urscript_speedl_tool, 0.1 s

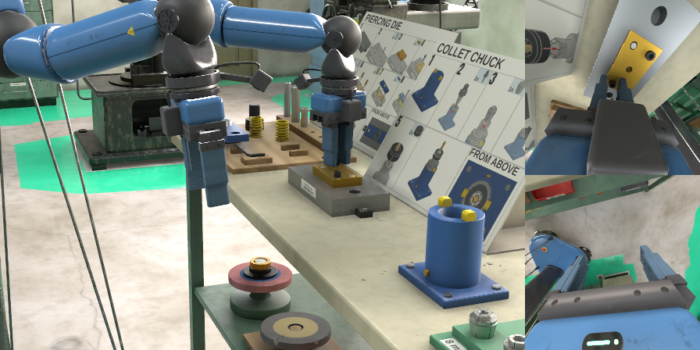R -72 350 1098, 11 99 -6, 30 -9 -95, 94. L 138 438 1560, 0 100 0, -82 -1 -57, 21. Base. Camera 489, 0 29 96, 100 0 0

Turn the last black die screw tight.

speedl(in_tool([0.000, 0.000, 0.000, 0.00, 0.00, 0.00]), a=5) # right
rq_move(0) # right
speedl(in_tool([0.000, 0.000, 0.000, 0.01, -0.04, -2.07]), a=5) # left
rq_move(197) # left
set_base([0.000, 0.000, 0.00])
